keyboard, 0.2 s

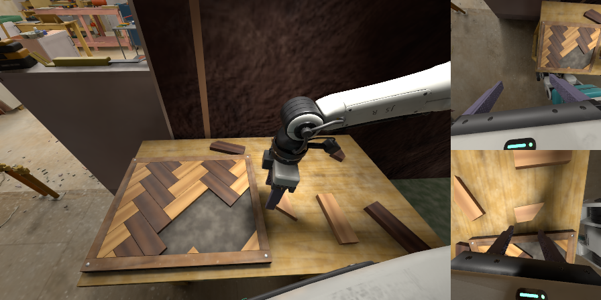R 131 428 239, -1 100 -1, -18 -1 -98, 67. L -436 40 110, 0 100 0, 97 0 24, 128. Base. Head -14 46. Camera 489, 0 72 70, 100 0 0

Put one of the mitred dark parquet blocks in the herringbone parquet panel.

R> d42 r1 w25 q7
